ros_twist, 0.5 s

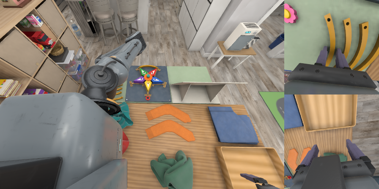R 628 -158 222, 14 2 -99, -2 -100 -2, 94. L -84 564 16, 0 0 -100, -9 -100 0, 30. Base. Head 86 63. Camera 165 63 781, 3 45 -89, 100 -7 0

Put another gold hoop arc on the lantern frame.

right_twist: {linear: {x: 0.000, y: 0.000, z: 0.000}, angular: {x: 0.00, y: 0.00, z: 0.00}}
right_gripper: {position: 0.094}
left_twist: {linear: {x: 0.000, y: 0.000, z: 0.000}, angular: {x: 0.00, y: 0.00, z: 0.00}}
left_gripper: {position: 0.000}
cmd_vel: {linear: {x: 0.000, y: 0.000}, angular: {z: 0.000}}
head: {pan: 0.00, tilt: 0.00}
